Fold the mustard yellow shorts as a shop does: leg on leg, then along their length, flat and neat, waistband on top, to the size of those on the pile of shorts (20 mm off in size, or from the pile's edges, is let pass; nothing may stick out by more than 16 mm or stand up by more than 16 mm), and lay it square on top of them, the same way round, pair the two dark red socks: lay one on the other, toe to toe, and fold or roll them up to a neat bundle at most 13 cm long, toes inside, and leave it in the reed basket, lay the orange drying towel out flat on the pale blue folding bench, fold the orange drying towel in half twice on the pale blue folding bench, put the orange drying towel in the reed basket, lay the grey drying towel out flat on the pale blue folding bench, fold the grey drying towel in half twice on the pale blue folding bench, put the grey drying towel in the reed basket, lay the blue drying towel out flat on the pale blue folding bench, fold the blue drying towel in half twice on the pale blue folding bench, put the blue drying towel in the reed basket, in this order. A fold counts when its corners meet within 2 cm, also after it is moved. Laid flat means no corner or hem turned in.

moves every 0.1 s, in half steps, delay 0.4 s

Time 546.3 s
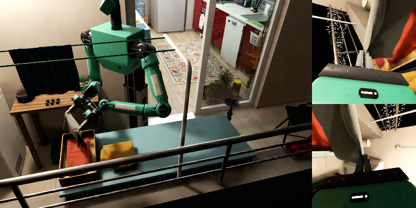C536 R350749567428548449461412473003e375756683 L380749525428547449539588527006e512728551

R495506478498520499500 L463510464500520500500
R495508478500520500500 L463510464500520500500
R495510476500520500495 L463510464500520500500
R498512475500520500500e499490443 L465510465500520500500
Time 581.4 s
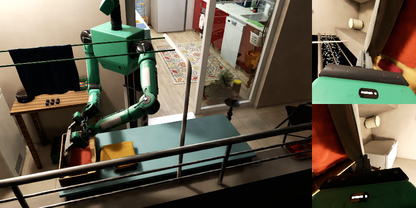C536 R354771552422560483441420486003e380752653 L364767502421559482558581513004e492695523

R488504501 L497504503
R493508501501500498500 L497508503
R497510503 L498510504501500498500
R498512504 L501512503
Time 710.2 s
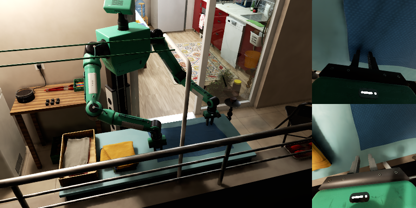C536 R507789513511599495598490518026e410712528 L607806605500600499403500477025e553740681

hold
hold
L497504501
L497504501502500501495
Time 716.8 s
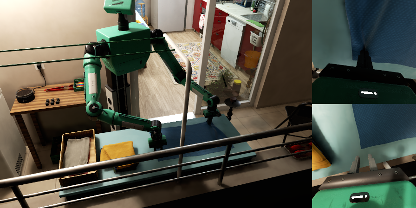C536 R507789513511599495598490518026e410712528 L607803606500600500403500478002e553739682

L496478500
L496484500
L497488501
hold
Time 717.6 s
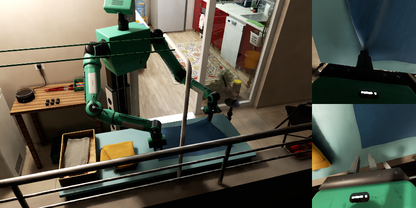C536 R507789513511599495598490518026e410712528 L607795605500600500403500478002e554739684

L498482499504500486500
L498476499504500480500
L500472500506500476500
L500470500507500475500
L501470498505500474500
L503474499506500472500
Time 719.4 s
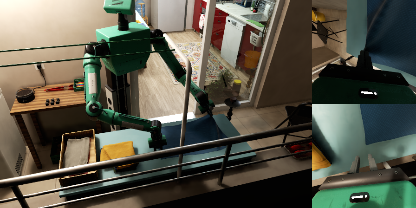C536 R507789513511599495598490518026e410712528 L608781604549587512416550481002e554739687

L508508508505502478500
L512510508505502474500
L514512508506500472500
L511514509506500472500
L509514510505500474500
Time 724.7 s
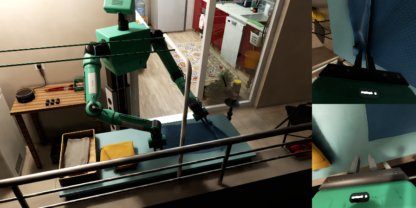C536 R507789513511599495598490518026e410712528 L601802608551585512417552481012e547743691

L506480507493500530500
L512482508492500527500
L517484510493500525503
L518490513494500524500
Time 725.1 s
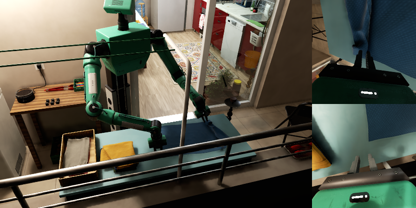C536 R507789513511599495598490518026e410712528 L601798608535593508409536479012e549742691

L518496513495500522494
L520502513496500518500
L520502513498500514500
L515502511498500510500
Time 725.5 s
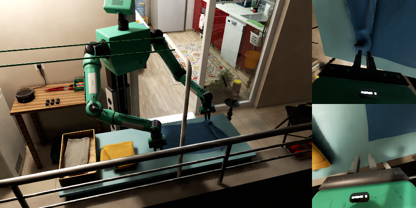C536 R507789513511599495598490518026e410712528 L604795609515599503404515478015e552740691

L508500506498498505500
L503500503
L500498500500500500500
hold
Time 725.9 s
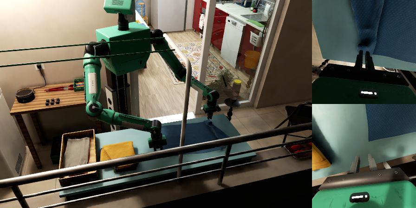C536 R507789513511599495598490518026e410712528 L609796612502600501402502478008e556738690

hold
L500504504500500500503
L502510505500500500503
L504518506501500498495
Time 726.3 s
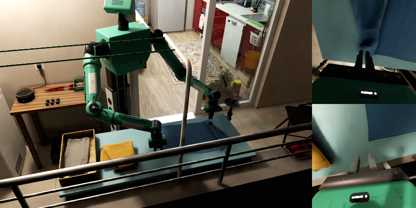C536 R507789513511599495598490518026e410712528 L610796612500600500403500478008e556737690

L506522505501500498488
L504524506
L502524505
L498518504
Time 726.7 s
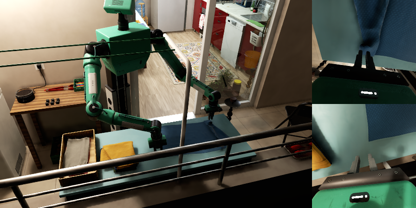C536 R507789513511599495598490518026e410712528 L610799613500600500403500478003e556737690

L499510502
hold
hold
hold
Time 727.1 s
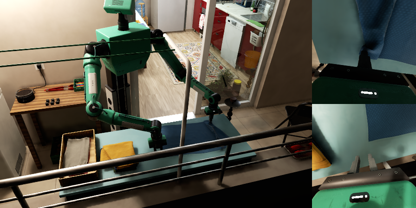C536 R507789513511599495598490518026e410712528 L611804614500600501403500478000e556738689

L497498501
hold
L497500501
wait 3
L499500502
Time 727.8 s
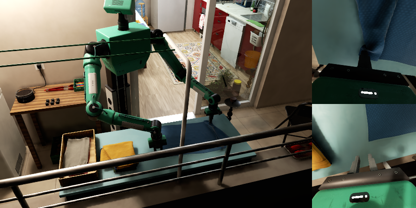C536 R507789513511599495598490518026e410712528 L611805614500600500403501478000e556738689

L503500503
L509500504
L515498506
L516498509
L517500512
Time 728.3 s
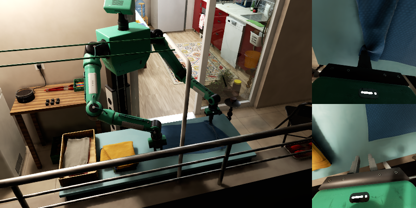C536 R507789513511599495598490518026e410712528 L612806614500600501403500478000e556738689

L519500511
L521500512
L521500512
L521500512
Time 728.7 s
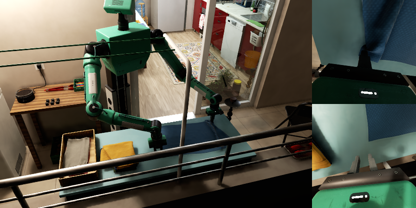C536 R507789513511599495598490518026e410712528 L615806616500600500403500478000e557737688

L521500512
L521500512
L521500512
L521498512
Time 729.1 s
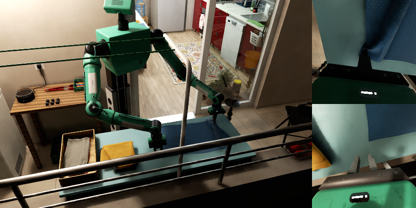C536 R507789513511599495598490518026e410712528 L621806618500600500403500478000e559735687

L521498512
L519500511
L516500509
L514498508
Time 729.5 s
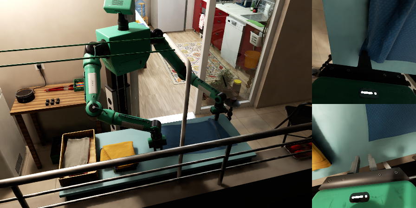C536 R507789513511599495598490518026e410712528 L625806620500600500403500478000e561734687

L511498505
L507500503
L504500502
hold
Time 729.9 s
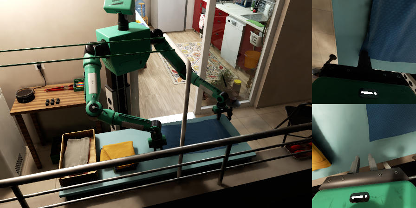C536 R507789513511599495598490518026e410712528 L629806622500600500403500478000e563732686

hold
hold
L497486501501500498510
L497472497500500496509
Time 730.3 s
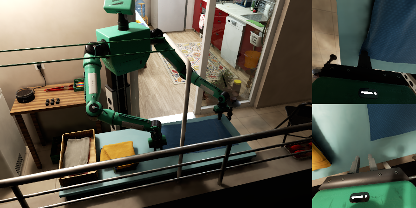C536 R507789513511599495598490518026e410712528 L631806622500600500403501478000e564731685

L499460488500500496500
L498456479502500495500
L500462465
L501472452500500496504
L504478447
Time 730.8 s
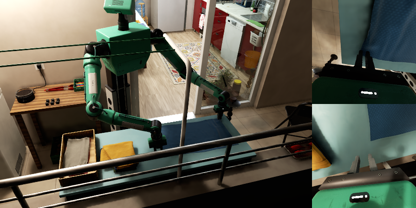C536 R507789513511599495598490518026e410712528 L631803622502600500403502478008e564731686

L504486447502502496500
L504490447
L502494446499500497500
L502496446500498496500
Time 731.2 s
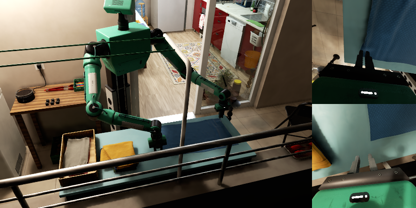C536 R507789513511599495598490518026e410712528 L632795615505600501403505478012e565730683

L500498445502500496504
L502498446
L501500448499500497500
L499500462
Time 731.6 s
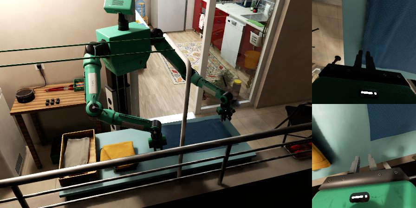C536 R507789513511599495598490518026e410712528 L633794603507600502403507478012e567728671

L499498478499500497500
L500496491
L498496499
hold
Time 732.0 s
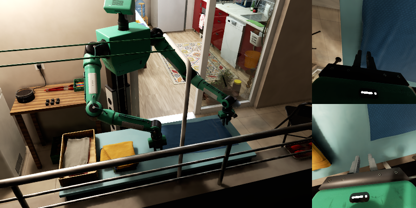C536 R507789513511599495598490518026e410712528 L634794589509600502403509478016e567723657

hold
L497498501500508500503
L497500501502518501509
L495500502501526503500
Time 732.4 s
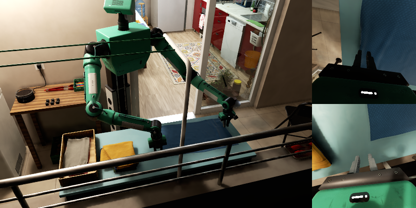C536 R507789513511599495598490518026e410712528 L634794587510599502403510478016e567722655

L495500502499532502506
L495500502499536502500
L494500499501536503506
L494502499501536503500
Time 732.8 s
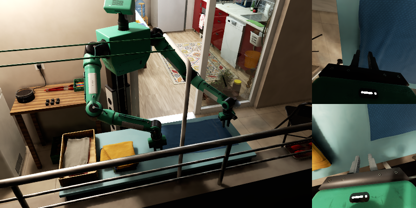C536 R507789513511599495598490518026e410712528 L634795587510600502402510485025e567722655

L494502499501536503506
L495502502499536502500
L495502502499534502506
L495502502501534503500
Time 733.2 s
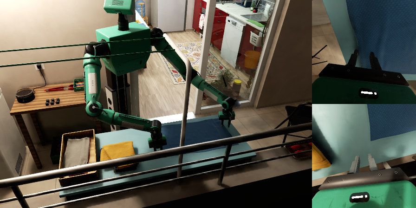C536 R507789513511599495598490518026e410712528 L633795587508600500401508511037e568722657

L496500500501536503505
L494502499501536503500
L493504501501534503505
L493504501501534503500
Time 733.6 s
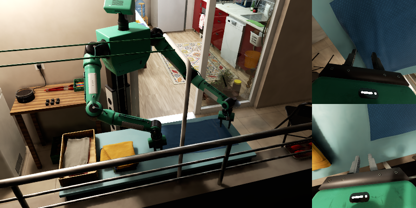C536 R507789513511599495598490518026e410712528 L632797587506600498407507537049e568722658

L493502501501536503505
L493502501502536501500
L496504500502534501504
L494504499502534501500
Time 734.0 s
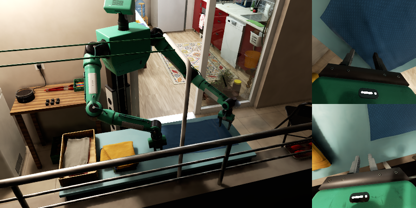C536 R507789513511599495598490518026e410712528 L632798587504600498421504561059e569721657

L494502499502536501505
L495504502501536503500
L495504502501534503503
L495510502502530501500
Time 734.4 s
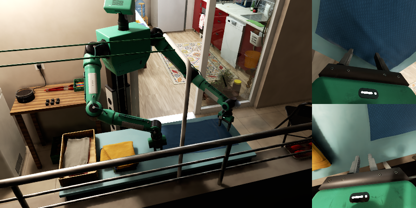C536 R507789513511599495598490518026e410712528 L631799587502600498440503580068e570720656

L495514502502526501500
L496514500502518501500
L496512500500508500500
hold
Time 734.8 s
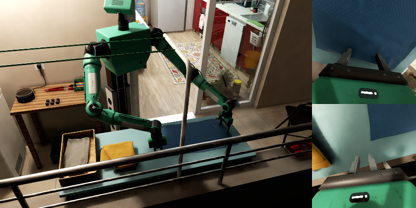C536 R507789513511599495598490518026e410712528 L630801586500600499464501593076e570719654

hold
hold
hold
hold
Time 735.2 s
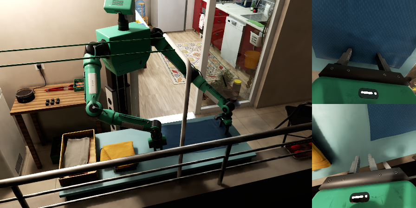C536 R507789513511599495598490518026e410712528 L630804586500600500478500597076e569718651

L497496503
hold
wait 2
L497498503
hold
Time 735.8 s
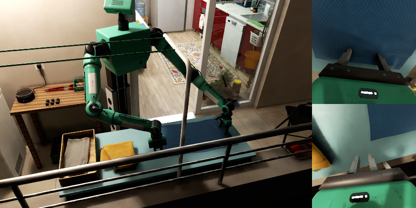C536 R507789513511599495598490518026e410712528 L630805586500600500477500597076e569718651

L497500503
hold
L497498501
L497498501
L496498500
L493498501
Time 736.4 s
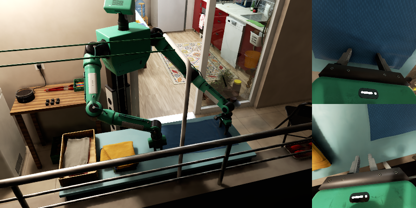C536 R507789513511599495598490518026e410712528 L630805587500600500477500597076e569718651

L489500500
L485500500
L482502501
L482500501
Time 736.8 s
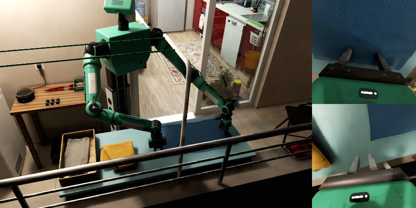C536 R507789513511599495598490518026e410712528 L630805586500600500477500597076e569718651

L480500500
L481500498
L481500498
L479500497
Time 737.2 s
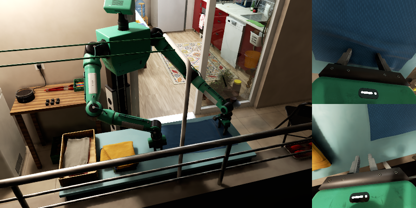C536 R507789513511599495598490518026e410712528 L627806586500600500477500597076e568719652

L481500498
L483500499
L487500501
hold
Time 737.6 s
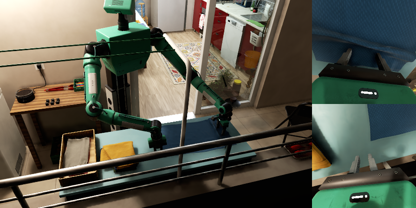C536 R507789513511599495598490518026e410712528 L624806585500600500477500597076e567722655

hold
hold
hold
L497492501500500500497
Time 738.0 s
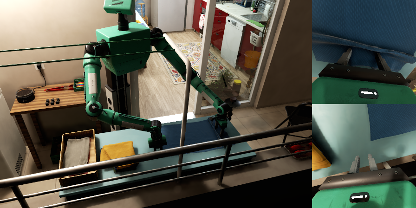C536 R507789513511599495598490518026e410712528 L621806585500600500477500597076e567723656

L499486502502502501490
L505480502502502501495
L511476505
L518480508500500500496
L525490509500500500492
L526494510
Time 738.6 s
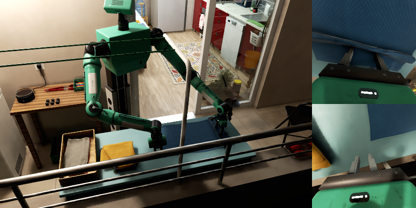C536 R507789513511599495598490518026e410712528 L621804585500600500478500598066e567723657

L525496507
L519506506
L511516505
L505516504
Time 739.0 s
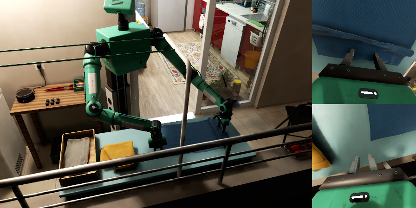C536 R507789513511599495598490518026e410712528 L626801586499600501478499598060e569720655

L499510502
hold
hold
hold
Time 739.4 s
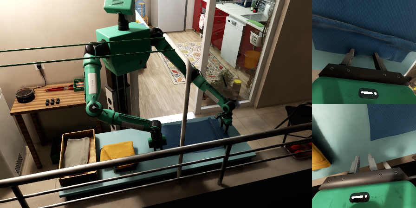C536 R507789513511599495598490518026e410712528 L630803587499600501478499598060e570717651

hold
L497498503
hold
L497500503
hold
